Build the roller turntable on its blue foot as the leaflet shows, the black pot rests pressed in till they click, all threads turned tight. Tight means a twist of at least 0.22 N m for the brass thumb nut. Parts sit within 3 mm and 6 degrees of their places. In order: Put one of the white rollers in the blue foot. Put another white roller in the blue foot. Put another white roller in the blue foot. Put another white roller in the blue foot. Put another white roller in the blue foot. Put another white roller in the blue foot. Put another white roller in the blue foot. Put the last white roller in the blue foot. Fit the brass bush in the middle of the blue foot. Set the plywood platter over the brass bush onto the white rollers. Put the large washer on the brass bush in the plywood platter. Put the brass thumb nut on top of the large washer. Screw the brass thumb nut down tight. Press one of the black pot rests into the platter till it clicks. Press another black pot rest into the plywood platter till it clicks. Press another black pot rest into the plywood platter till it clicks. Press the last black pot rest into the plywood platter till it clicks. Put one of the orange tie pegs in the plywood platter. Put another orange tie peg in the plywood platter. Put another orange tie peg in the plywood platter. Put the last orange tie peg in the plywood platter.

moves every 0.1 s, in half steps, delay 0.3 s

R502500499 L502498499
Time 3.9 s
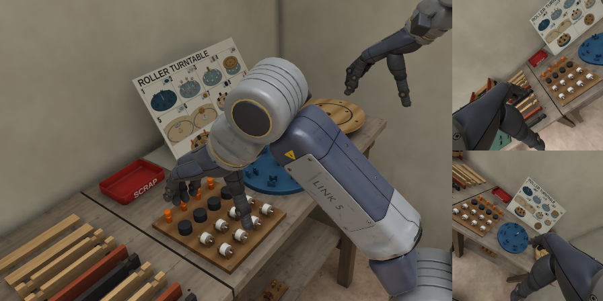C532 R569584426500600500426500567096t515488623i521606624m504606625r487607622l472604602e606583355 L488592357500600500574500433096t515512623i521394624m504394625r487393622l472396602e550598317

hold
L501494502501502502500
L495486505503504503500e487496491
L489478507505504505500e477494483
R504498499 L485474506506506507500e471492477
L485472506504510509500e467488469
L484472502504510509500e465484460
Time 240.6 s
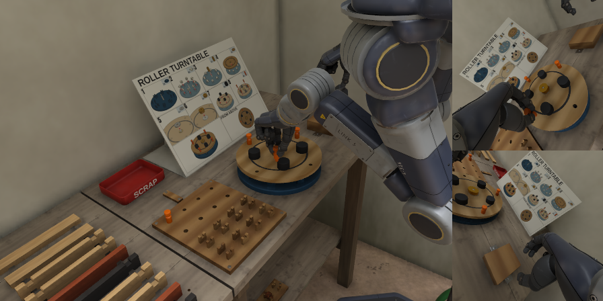C532 R572620523500600500401500517042t515518624i524575625m506575625r490540566l478539560e618618468 L523623443492600504543507410004t515464625i524447625m507443625r490457557l478459552e582612369

L526526506e512488476
L508522500e509492487
hold
hold
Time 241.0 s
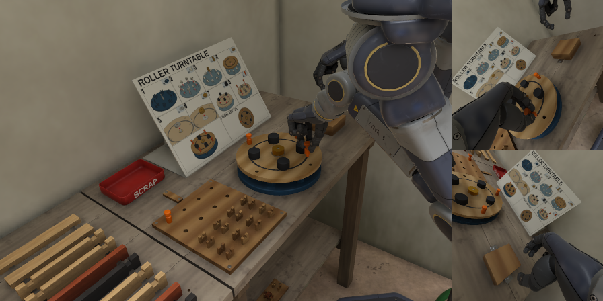C532 R572620523500600500401500517042t515518624i524575625m506575625r490540566l478539560e618618468 L541626448492600504542507410004t515464625i524447625m507443625r490457557l478459552e587608360

hold
hold
hold
L497498497
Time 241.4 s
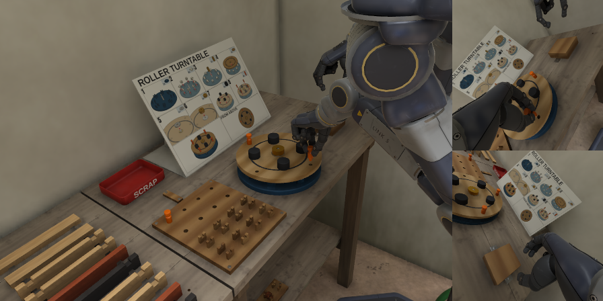C532 R572620523500600500401500517042t515518624i524575625m506575625r490540566l478539560e618618468 L542628448492600504542507410004t515464625i524447625m507443625r490457557l478459552e589607358

hold
hold
L501500498
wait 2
L503502497
L505504497
L503512495
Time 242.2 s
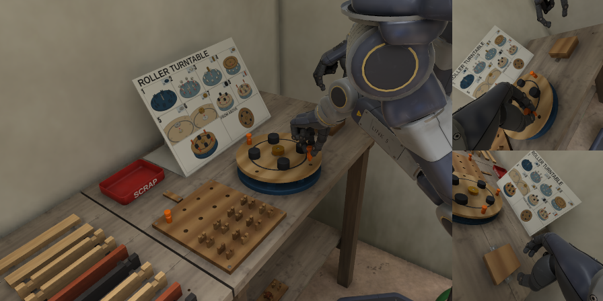C532 R572620523500600500401500517042t515518624i524575625m506575625r490540566l478539560e618618468 L542628448492600504542507410004t515464625i524447625m507443625r490457557l478459552e588607358

L501520496
L501522498
L501518498
L501508498
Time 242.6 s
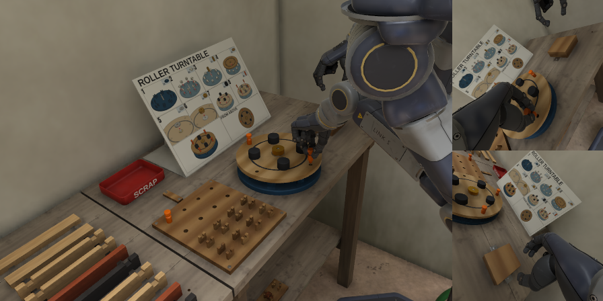C532 R572620523500600500401500517042t515518624i524575625m506575625r490540566l478539560e618618468 L542630448492600504542507410004t515464625i524447625m507443625r490457557l478459552e589607357

hold
hold
L499500498t500496499i500501500m500502499
Lt500501500i500501500m500501500
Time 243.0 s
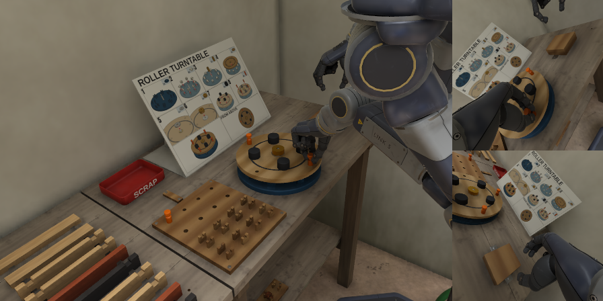C532 R572620523500600500401500517042t515518624i524575625m506575625r490540566l478539560e618618468 L542634448492600504542507410004t515464625i524447625m507443625r490457557l478459552e590606355

Lt500502500i500499500m500499500
Lt500503500i500497500m500497500
Lt500503500i500495500m500495500
Lt500507500i500489500m500492500r500500502l500500502
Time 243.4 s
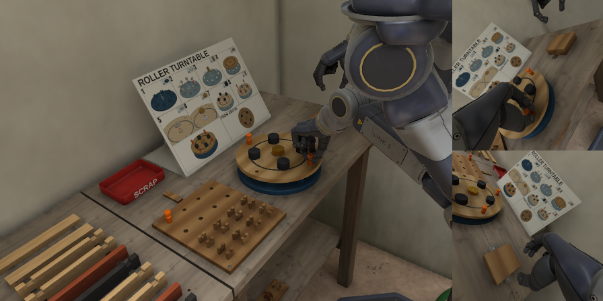C532 R572620523500600500401500517042t515518624i524575625m506575625r490540566l478539560e618618468 L542634448492600504542507410006t515465625i524447626m507442625r490457557l478459552e590606356

Lm500494500r500502504l501501504
Lm500497500r500500504l500501503
Lt500501500r499499503l501502503
Lr499500503l501502503
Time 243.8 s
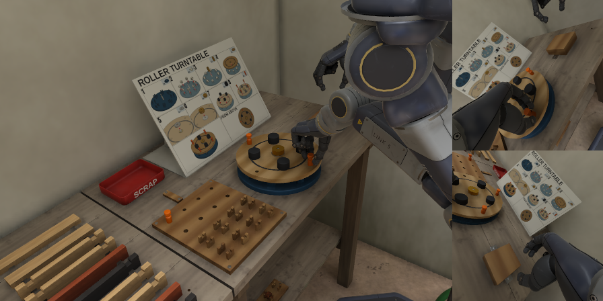C532 R572620523500600500401500517042t515518624i524575625m506575625r490540566l478539560e618618468 L542634448492600504542507410019t515470625i524438626m507435625r490458559l478459553e590606356

L501490498
L501476498l500500502
L495464495t500502500i500497500m500498500r500501501
L483458492
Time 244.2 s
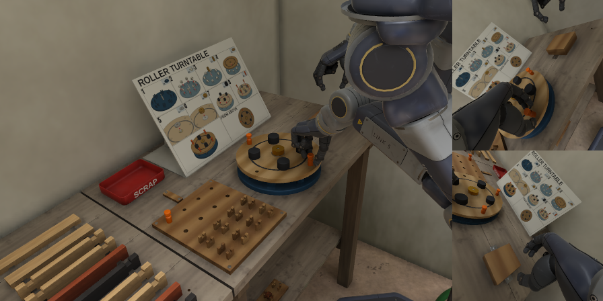C532 R572620523500600500401500517042t515518624i524575625m506575625r490540566l478539560e618618468 L542634448492600504542507410024t515473625i524434626m507434625r490458563l479461558e590606356

L462466483r500501501
L435484472r500501501
L410496464
L397500461e466522536
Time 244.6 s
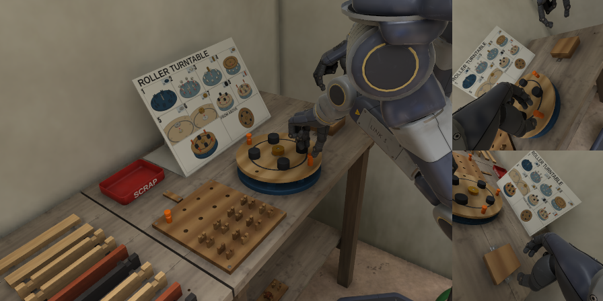C532 R572620523500600500401500517042t515518624i524575625m506575625r490540566l478539560e618618468 L539626447492600504542507410027t515474625i524432626m507432625r490459565l478461559e587608358

L394500458e455524541
L394500458
L394500458
L392500458
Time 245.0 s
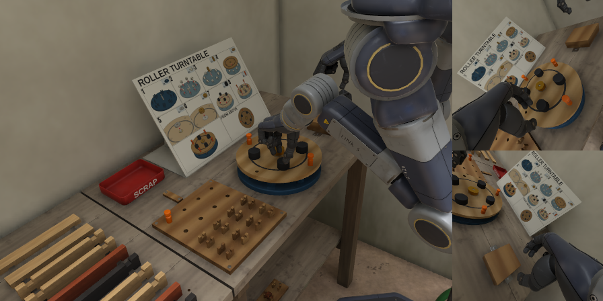C532 R572620523500600500401500517042t515518624i524575625m506575625r490540566l478539560e618618468 L516625438492600504542507410028t515474625i524432626m507432625r490460566l478461559e578614367

L392500458
L394500458
L394500458
L394500458
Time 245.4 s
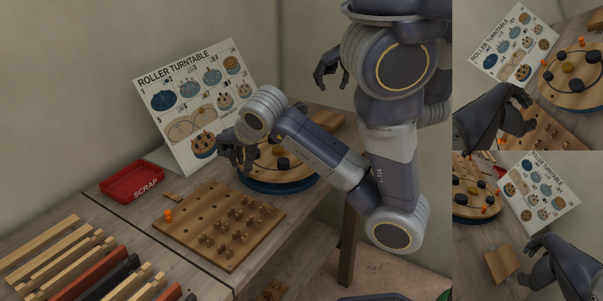C532 R572620523500600500401500517042t515518624i524575625m506575625r490540566l478539560e618618468 L492625429492600504542507409028t515474625i524432626m507432625r490460566l478461559e559619371

L394502460
L397506461
L415520467
L444542475
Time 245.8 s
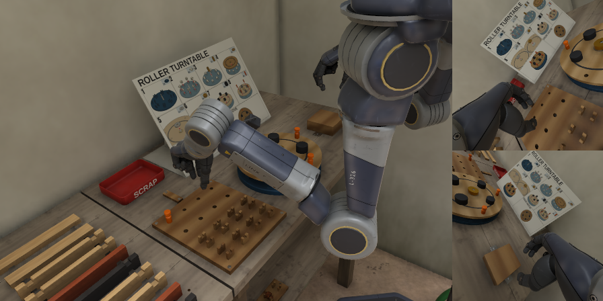C532 R572620523500600500401500517042t515518624i524575625m506575625r490540566l478539560e618618468 L470625421493600504542507410028t515474625i524432626m507432625r490460566l478461559e543619371

L472548487
L490538494
L499524498
hold
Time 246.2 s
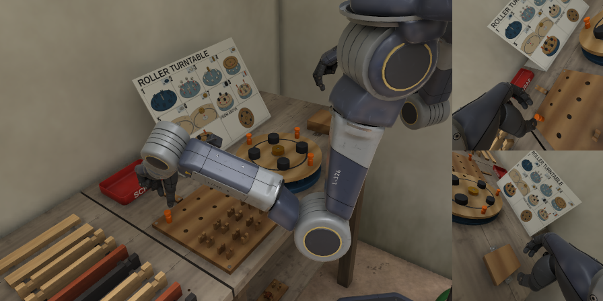C532 R572620523500600500401500517042t515518624i524575625m506575625r490540566l478539560e618618468 L454632415493600504542507409028t515474625i524432626m507432625r490460566l478461559e531617369

hold
hold
hold
hold
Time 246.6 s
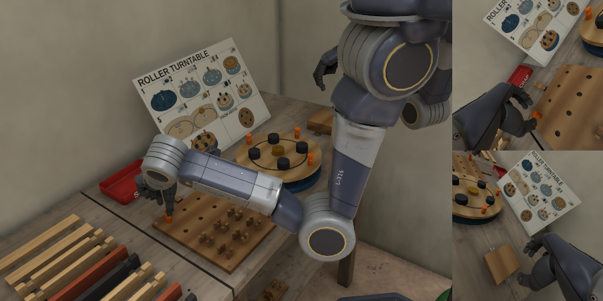C532 R572620523500600500401500517042t515518624i524575625m506575625r490540566l478539560e618618468 L453637414492600504542507410028t515474625i524432626m507432625r490460566l478461559e533617369

L504498501
hold
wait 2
L499516498
L498530499
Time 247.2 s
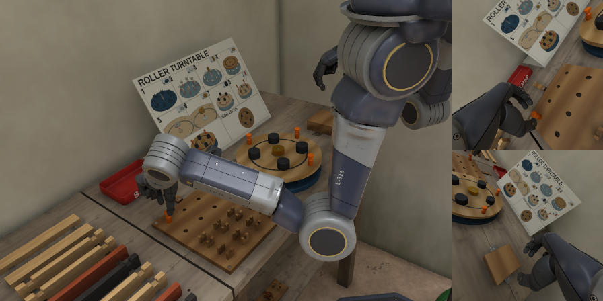C532 R572620523500600500401500517042t515518624i524575625m506575625r490540566l478539560e618618468 L453636415492600504542507410028t515474625i524432626m507432625r490460566l478461559e533617369

L500532500
L502526499t500495500i500505500m500505500
L502514499t500494500i500506500
Lt500494500i500506500m500506500
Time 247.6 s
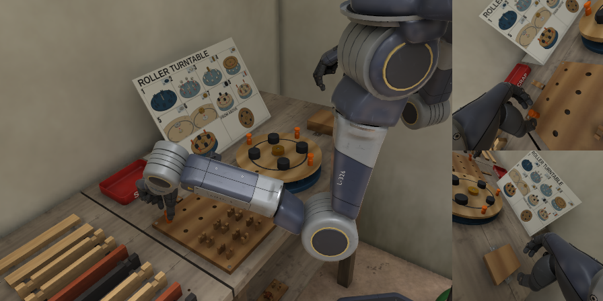C532 R572620523500600500401500517042t515518624i524575625m506575625r490540566l478539560e618618468 L453641415492600504542507410028t515474625i524432626m507432625r490460566l478461559e534618369

Lt500495500i500506500m500506500
L501498498t500495500i500506500m500506500
Lt500495500i500507500m500506500
Lt500495500i500507500m500506500
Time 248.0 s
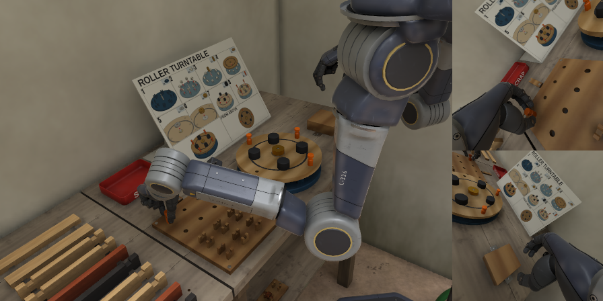C532 R572620523500600500401500517042t515518624i524575625m506575625r490540566l478539560e618618468 L453644415492600504542507410014t515467625i524439626m507439626r490460566l478461559e535618369

Lt500499499i500507499m499501499
L502500499t500494498i499502499m499503498
Lt501490496i498502498m499504497r500500497l501499498
Lt501492498i499500499m500503499
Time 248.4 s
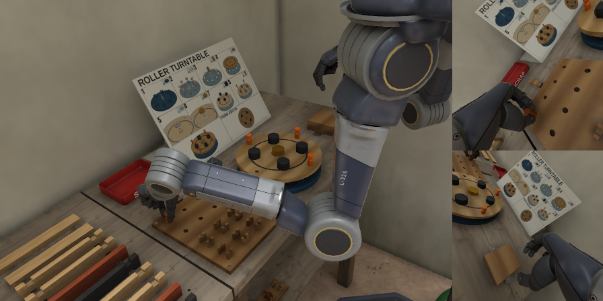C532 R572620523500600500401500517042t515518624i524575625m506575625r490540566l478539560e618618468 L453643415492600504542507410006t515465625i525445626m507444627r490460566l478461559e535618369

Lt501494498i499502499r500500497l501500497
Lt500495499r500499497l500500498
Ll500500498
hold
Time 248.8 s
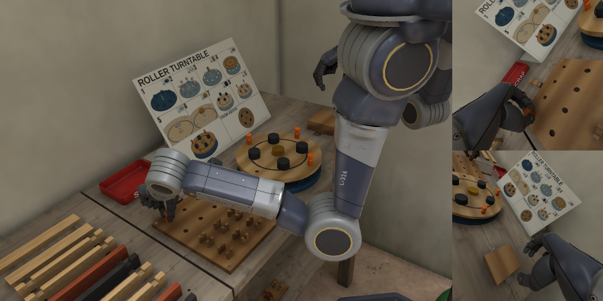C532 R572620523500600500401500517042t515518624i524575625m506575625r490540566l478539560e618618468 L453644415492600504542507410005t515463624i524444626m506443626r490460563l479460557e535618369

L502496499
L502482499
L502464499e487496491
L512444505e483496492
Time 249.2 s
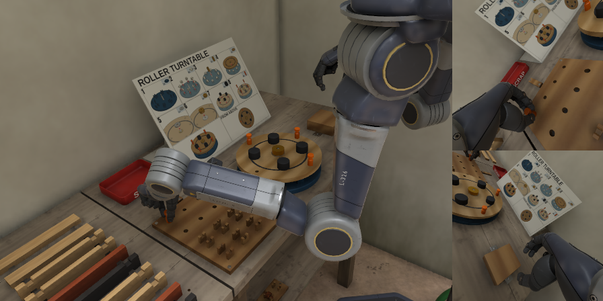C532 R572620523500600500401500517042t515518624i524575625m506575625r490540566l478539560e618618468 L453643415492600504542507410005t515464625i524445626m506443626r490459561l478460555e535618369

L528430513e489498497
L557442528
L582466545
L599484553t500494498r500499499l500499499
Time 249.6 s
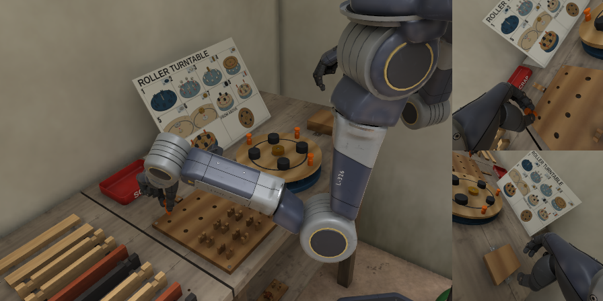C532 R572620523500600500401500517042t515518624i524575625m506575625r490540566l478539560e618618468 L456632416492600504542507410005t515464625i524445626m506443626r490459561l478460555e533617368

L603492556t500493498m500504498r500499498
L603494556i499504499l500499498
L603496556r500499498
L599496555
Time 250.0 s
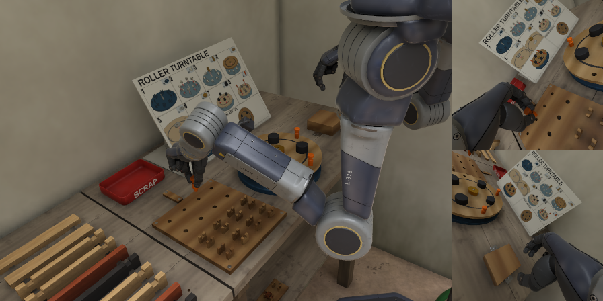C532 R572620523500600500401500517042t515518624i524575625m506575625r490540566l478539560e618618468 L473627426492600504542507410005t515464624i524445626m506443626r490459560l478460554e541619370

L594496550
L579496541
L562500531
L538508519
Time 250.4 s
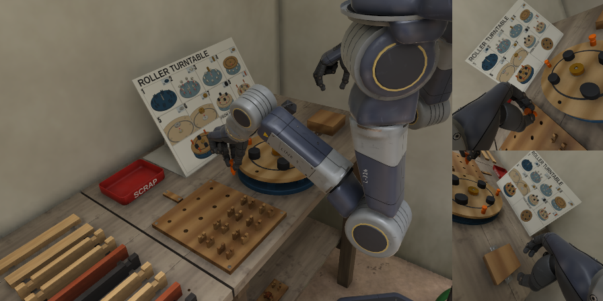C532 R572620523500600500401500517042t515518624i524575625m506575625r490540566l478539560e618618468 L495626438492600504542507410005t515464624i524445626m506443626r490458558l478459553e556619371

L519516508t499495499i500502499m500503499
L507512502r500500501
Ll501500501
Lt500494498r500501501
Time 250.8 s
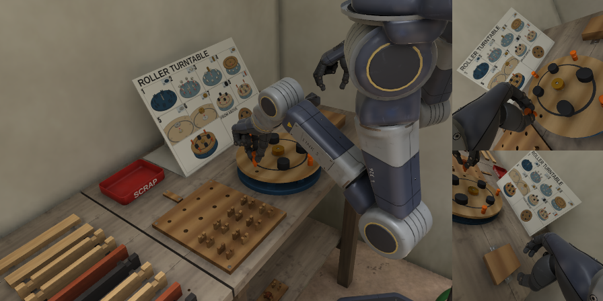C532 R572620523500600500401500517042t515518624i524575625m506575625r490540566l478539560e618618468 L507627445492600504542507410005t515464625i524445626m506443626r490458558l478459553e562619368

hold
hold
hold
L499500496
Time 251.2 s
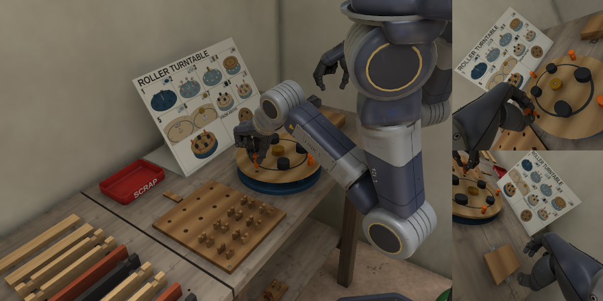C532 R572620523500600500401500517042t515518624i524575625m506575625r490540566l478539560e618618468 L508629445492600504542507410005t515464625i524445626m507443626r490458559l479459553e563618368

L497500497
hold
hold
hold
L503502497
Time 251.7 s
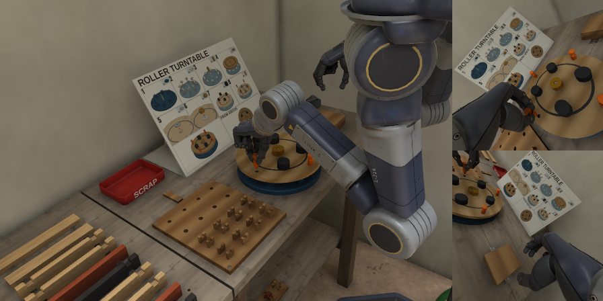C532 R572620523500600500401500517042t515518624i524575625m506575625r490540566l478539560e618618468 L507629445492600504542507410005t515464624i524445626m507443626r490458559l479459554e563618368

L503504497
L501510498
L501518498
L501520498
L501518498
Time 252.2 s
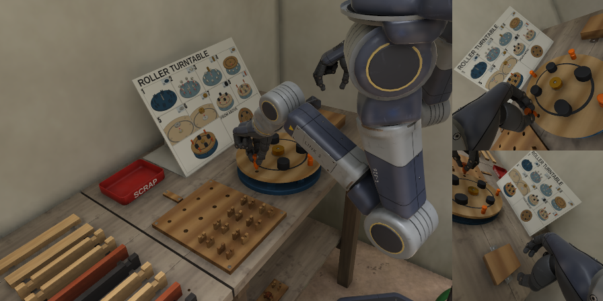C532 R572620523500600500401500517042t515518624i524575625m506575625r490540566l478539560e618618468 L507629445492600504542507410005t515464624i524445626m507443626r490458559l479459554e564618368

hold
hold
hold
L500500500t500496499
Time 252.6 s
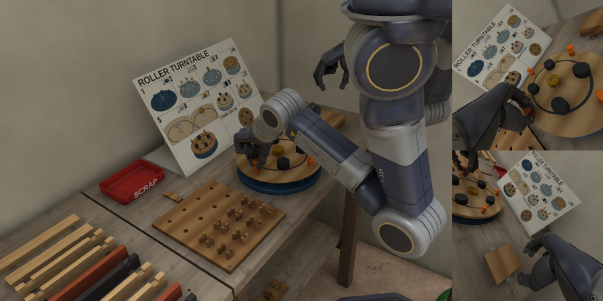C532 R572620523500600500401500517042t515518624i524575625m506575625r490540566l478539560e618618468 L507634444492600504542507410005t515464624i524445625m507443626r490458559l479459554e568617367

Lt500499500i500501500m500501500
L501500498t500501500i500499500m500499500
Lt500502500i500498500m500498500
Lt500503500i500496500m500496500
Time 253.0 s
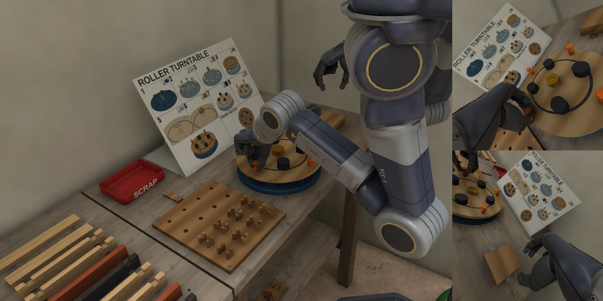C532 R572620523500600500401500517042t515518624i524575625m506575625r490540566l478539560e618618468 L507634445492600504542507410005t515464625i524445625m507443626r490458559l479459554e567617367

Lt500504500i500495500m500495500
Lt500506500i500491500m500492500r500500502l500501502
Lm500495500l500502503
hold
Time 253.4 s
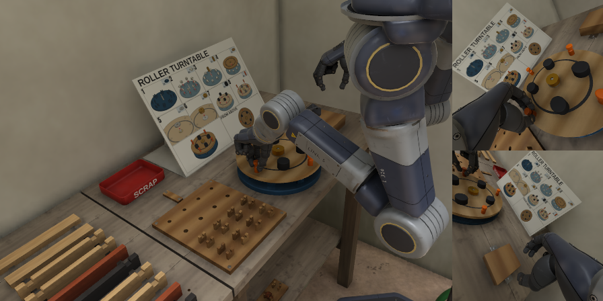C532 R572620523500600500401500517042t515518624i524575625m506575625r490540566l478539560e618618468 L507634445492600504542507410010t515466625i524443626m507441626r490458559l479459554e568617367

Lr500500502l501501503
hold
Lr500500502
L499496498r500500502l500500501
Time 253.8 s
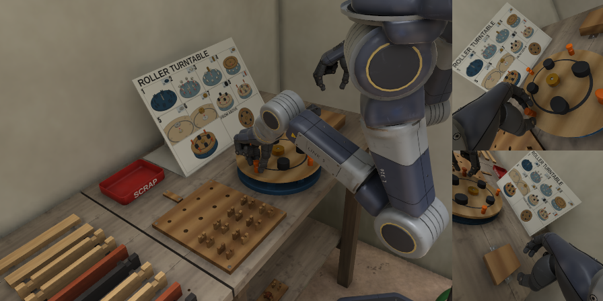C532 R572620523500600500401500517042t515518624i524575625m506575625r490540566l478539560e618618468 L507634445492600504542507410023t515472625i524434626m507434626r490459562l479461557e568617367

L499486498r500500502l500500501
L501470498t500503500i500497500m500497500
L501452489500504500500t500512500i500489500m500489500r500501501
L502436477499510498500t501513500i500488500m500487500r500501501
L502432454497518495500
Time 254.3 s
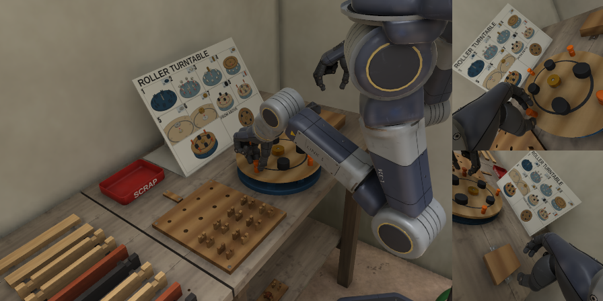C532 R572620523500600500401500517042t515518624i524575625m506575625r490540566l478539560e618618468 L507631444492600504542507410025t514473625i524433626m507433626r490459565l479462559e565618368

L500436438494526493500
L503444439494526491500
L503454448496522493500
L502468462497516495500
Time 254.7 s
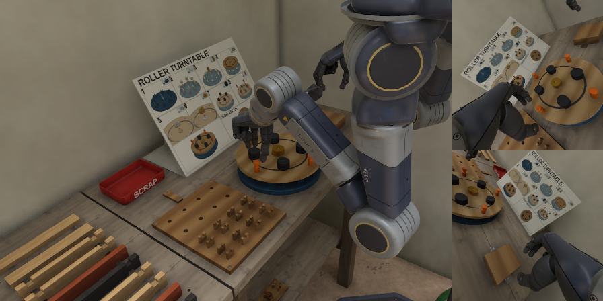C532 R572620523500600500401500517042t515518624i524575625m506575625r490540566l478539560e618618468 L508616436495600503530504405049t515485625i524421626m507421626r490460566l479462559e554619370

L502480475497510497500
L501490487
hold
hold
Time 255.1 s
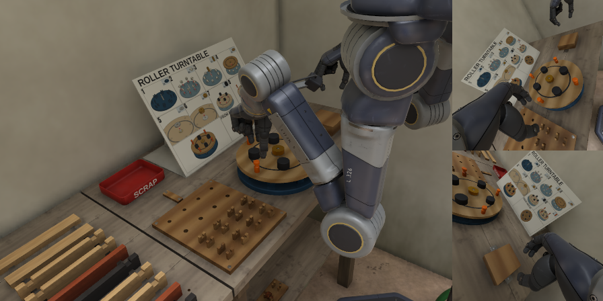C532 R572620523500600500401500517042t515518624i524575625m506575625r490540566l478539560e618618468 L508609428499600501519501402050t515485625i524421626m507420626r490460566l479462559e545619371

L501500498
hold
hold
hold
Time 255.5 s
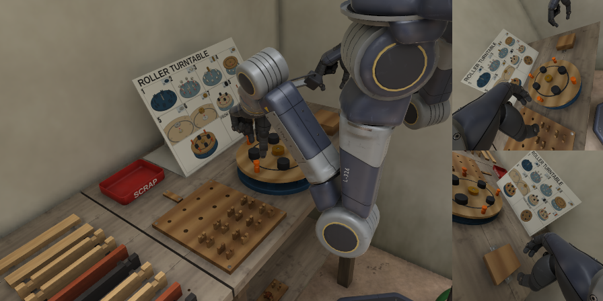C532 R572620523500600500401500517042t515518624i524575625m506575625r490540566l478539560e618618468 L508609427500600500518500402050t515485625i524421626m507420626r490460566l479462559e543619372

hold
hold
hold
hold
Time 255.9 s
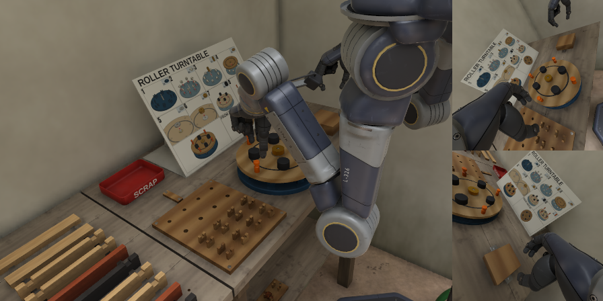C532 R572620523500600500401500517042t515518624i524575625m506575625r490540566l478539560e618618468 L508609427500600500518500402050t515485625i524421626m507420626r490460566l479462559e543619371

hold
hold
hold
hold
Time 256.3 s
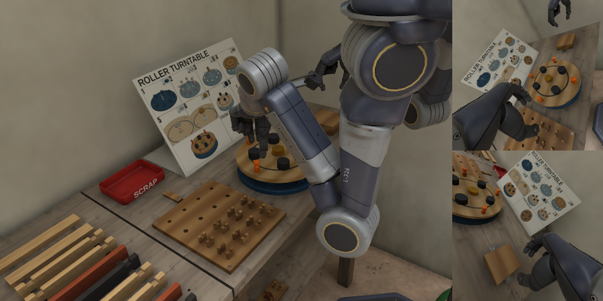C532 R572620523500600500401500517042t515518624i524575625m506575625r490540566l478539560e618618468 L508609427500600500518500402050t515485625i524421626m507420626r490460566l479462559e543619371

done
